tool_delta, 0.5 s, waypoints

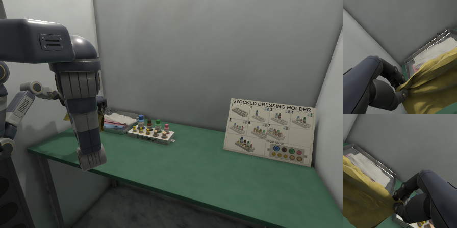R -385 357 926, 12 93 35, 30 -37 88, 0, tips 15 42 123, 24 53 126, 6 57 123, -10 43 56, -22 41 51. L -584 357 997, 12 93 36, -30 38 -87, 0, tips 17 -39 123, 24 -55 125, 6 -53 124, -10 -43 56, -22 -42 51. Base. Camera 541, 1 36 93, 100 -3 0

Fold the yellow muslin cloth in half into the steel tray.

R502500500500500500501t501508497i498492497m500498499r500500500l501500501 L498500501500500500500t500492497i499505498m499503498r500500500l500500500 B500500500
